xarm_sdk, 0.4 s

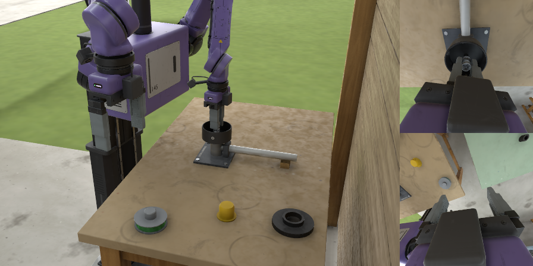R 416 -569 1228, 0 0 -100, 0 -100 0, 94. L 318 19 982, 0 0 -100, 0 -100 0, 22. Base. Camera 899 -1123 1583, -44 78 -44, 87 49 0
right.set_servo_cartesian([415.6, -568.6, 1227.5, 180.0, 0.0, 0.0])
right.set_gripper_position(850)
left.set_servo_cartesian([318.3, 18.6, 981.7, -179.9, 0.3, 0.0])
left.set_gripper_position(201)
base.move(0.0, 0.0, 0.0)

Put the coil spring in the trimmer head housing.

right.set_servo_cartesian([415.9, -568.4, 1227.5, 180.0, 0.0, 0.0])
left.set_servo_cartesian([318.2, 19.5, 962.0, -180.0, 0.1, 0.0])
left.set_gripper_position(3)
base.move(0.2, 0.0, 0.0)
